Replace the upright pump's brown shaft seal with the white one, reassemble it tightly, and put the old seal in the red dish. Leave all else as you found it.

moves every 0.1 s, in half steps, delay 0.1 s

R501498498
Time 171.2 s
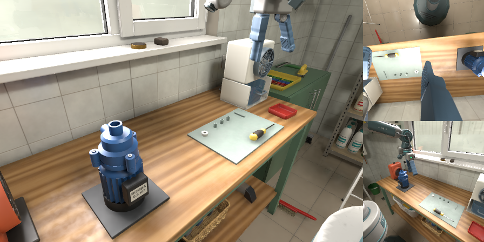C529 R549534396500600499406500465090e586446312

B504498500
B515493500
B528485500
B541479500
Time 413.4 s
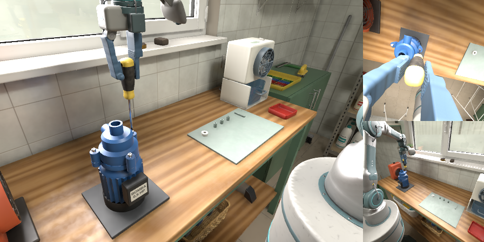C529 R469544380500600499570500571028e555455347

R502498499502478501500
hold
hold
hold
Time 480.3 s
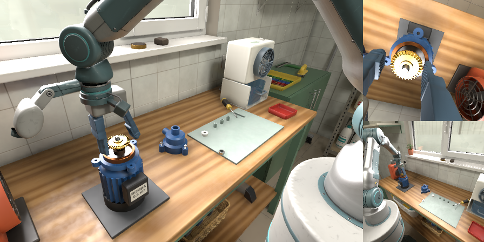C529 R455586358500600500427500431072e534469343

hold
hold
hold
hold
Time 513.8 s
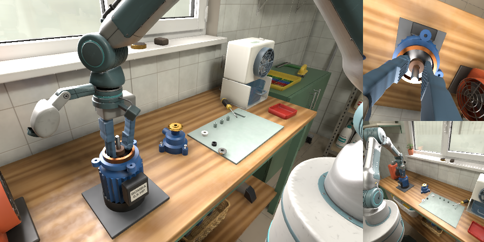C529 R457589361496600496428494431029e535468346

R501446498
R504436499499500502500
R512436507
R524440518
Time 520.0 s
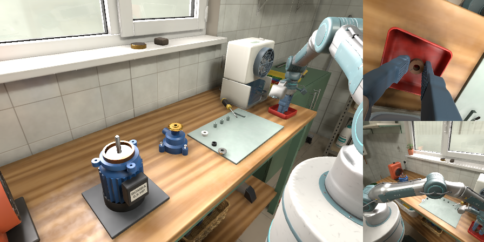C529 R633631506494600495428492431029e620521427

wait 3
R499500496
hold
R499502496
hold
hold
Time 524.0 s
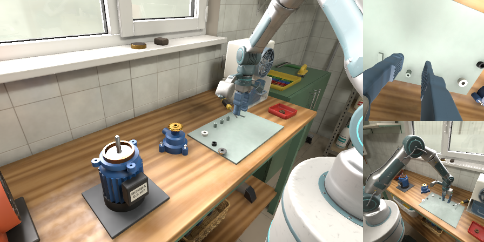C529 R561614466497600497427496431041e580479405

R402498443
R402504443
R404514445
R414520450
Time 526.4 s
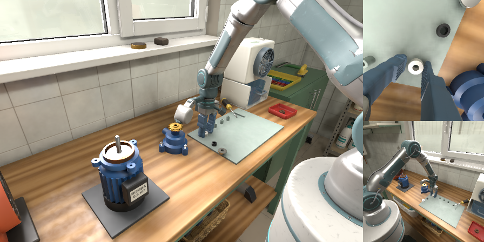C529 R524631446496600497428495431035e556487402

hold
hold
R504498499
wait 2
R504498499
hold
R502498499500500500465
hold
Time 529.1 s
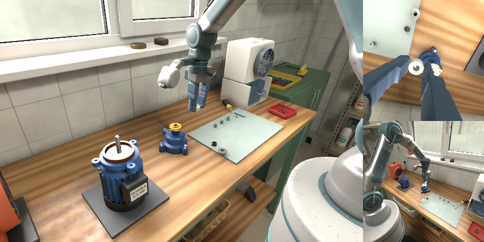C529 R510589427495600496427494432028e561463376

R444446423
R441454421
R438458418
R438462416
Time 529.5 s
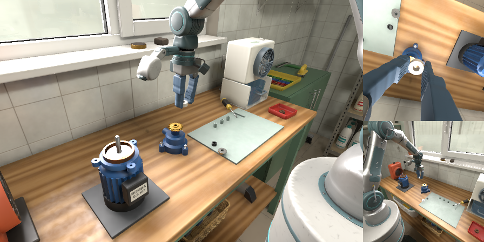C529 R498578412496600496427494431028e560458365

R437468414
R435472415
R435478415
R435482413
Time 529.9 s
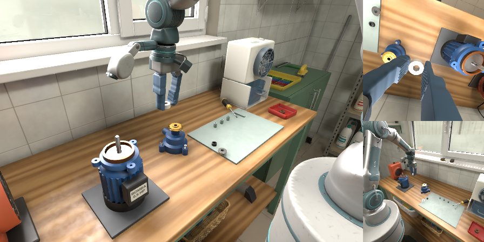C529 R482572392496600496427494431028e556456355

R434488411
R434492411
R435492413
R438494416
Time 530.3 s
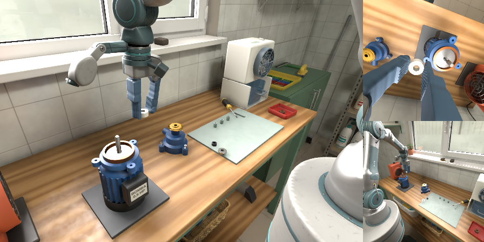C529 R468570374496600496427494431028e549458348

R447500428
R460508443499500502500
R475514464
R488518481
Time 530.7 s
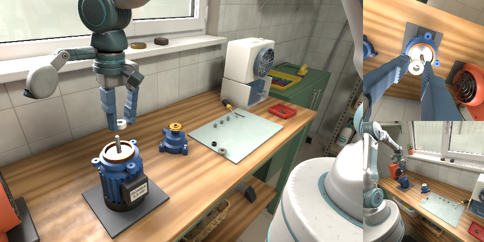C529 R459572362496600496427494431028e543461344

R498514492
R501510498
hold
hold
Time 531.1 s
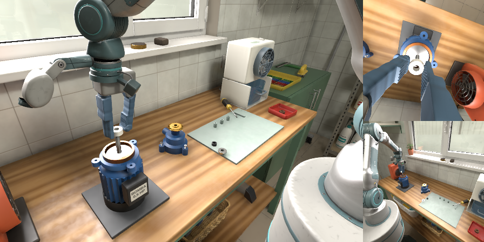C529 R458575361495600495427493431028e542462344

R504498499
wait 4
R504496499
hold
hold
hold
R503500497
R501504498
R501508498
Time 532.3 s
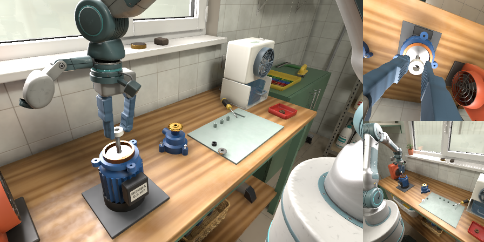C529 R458575361495600495427493431028e542462344

R501508498
R501508498
R502508499
R504510499
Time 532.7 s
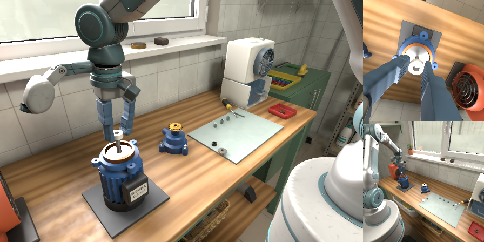C529 R458577361495600495428493431028e541463344

R504510499
R504508499
R504508499
R503510497
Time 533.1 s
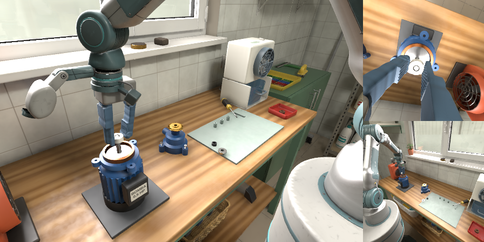C529 R458580361495600495428493431028e540464345

R503510497
R504510499
R504508499
R504508499
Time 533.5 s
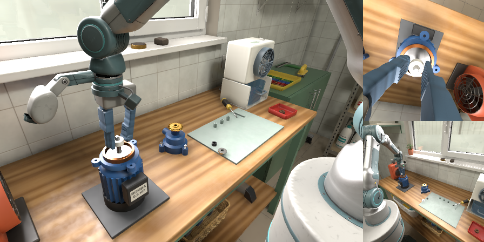C529 R458583361495600495428493431028e539465345

R503508497
R503510497
R504510499
R504510499
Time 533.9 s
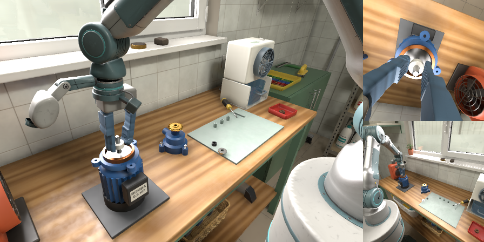C529 R458585361495600496428493431028e538465345

R504510499
R504510499
R504510499
R503508497
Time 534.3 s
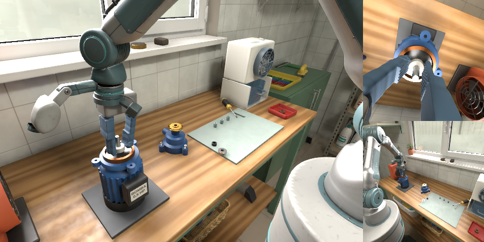C529 R458587361495600495428493431028e537466345

R503508497
R503506497
R504502499
hold
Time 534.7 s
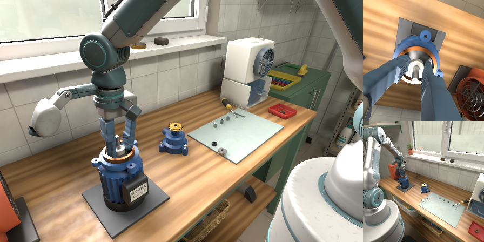C529 R458589361495600496428494431028e536467345

hold
R502498499500500500500
hold
hold
hold
R504496499500500500500
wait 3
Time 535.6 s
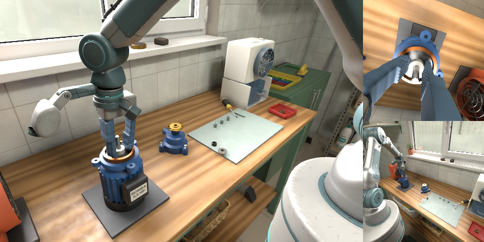C529 R458589361496600496427494431028e536467346

R502498499500500500510
R502498499500500500504
hold
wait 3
R503496497501500502500
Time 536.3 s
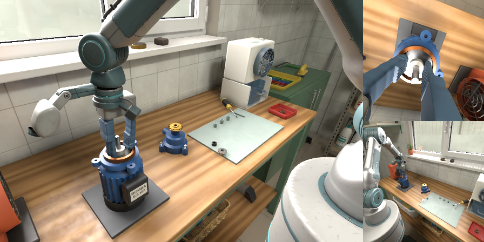C529 R458589361496600496427494431033e535468346

R503490497499500502500
R503474497501500502500
R502456499502500499500
R504438501505500496500
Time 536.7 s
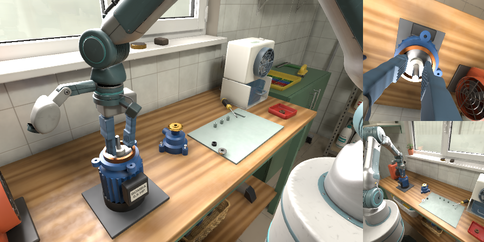C529 R458586361495600496427494431032e537466345

R512430505505500494500
R524436518
R541452534
R561472553499500502500
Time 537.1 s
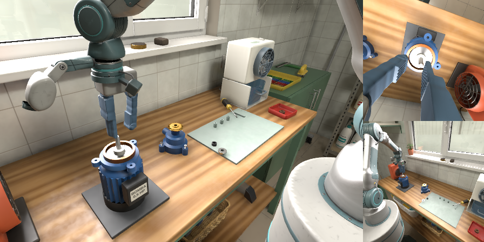C529 R462573364498600498427497431032e544461345

R575488563495500506500
R581500570493500506500
R584504571493500506500
R584508571495500504500
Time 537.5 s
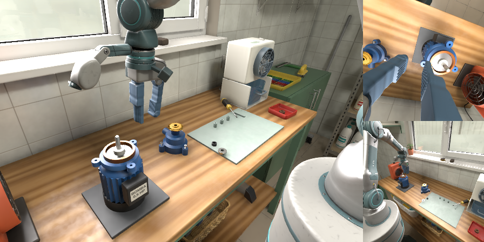C529 R475572377494600494428492431032e553456348

R584508571495500504500
R584514571497500503500
R584520571
R584526571
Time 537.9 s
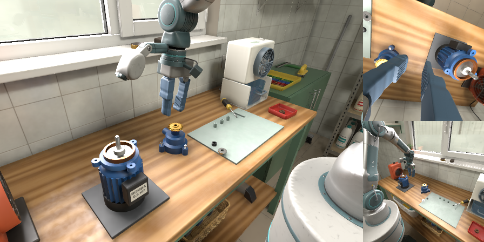C529 R492575392490599491428486432032e562454354

R582530572
R579538569
R578544567
R575552563
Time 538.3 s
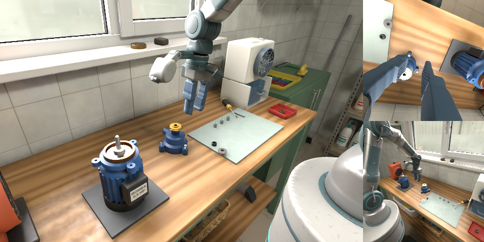C529 R510583408490599490428486432032e567455364

R572558562
R567566557
R562572555
R553580547
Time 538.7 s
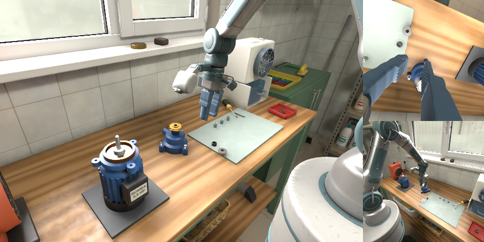C529 R523595419490599491428486432032e567458373

R547584540
R536582529
R525574520
R511556509
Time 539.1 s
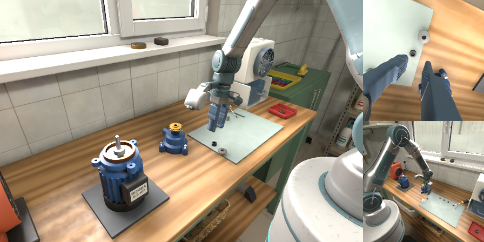C529 R531612427490599491428486432032e566467386

R506534505
R502514499
hold
hold
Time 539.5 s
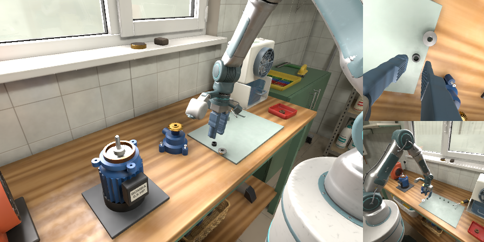C529 R532619428490599491428487432032e564473392

R502498499
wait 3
R499498498
hold
hold
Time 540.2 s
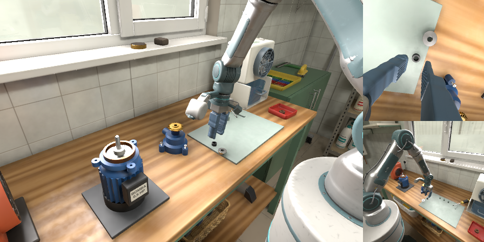C529 R532619428491599491428487432032e564473392

hold
R504504499500500500493
R506512498
R506526498
R504534499
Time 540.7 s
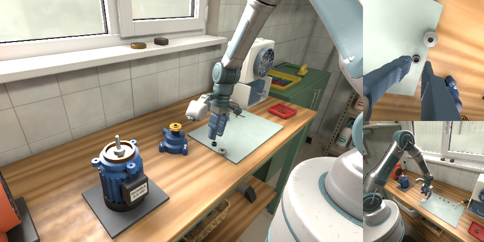C529 R533622428491599491428487432025e563475393

R504536499
R504532499
R504524499
R502514499
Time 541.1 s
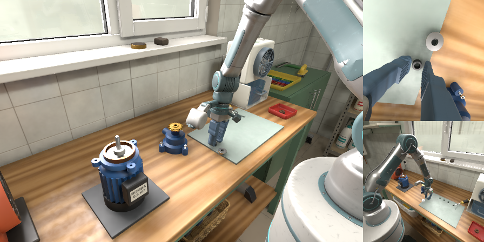C529 R533629428491599491428487432025e561479397

R502508499
hold
hold
R502500499500500500474
hold
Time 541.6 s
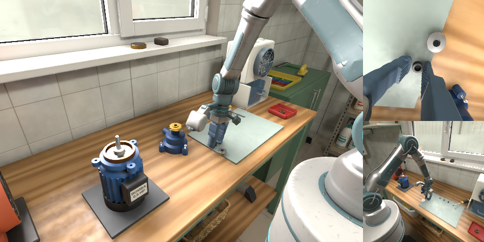C529 R533630428491599491428487432025e561480398

hold
hold
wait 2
R502496499
R502488499
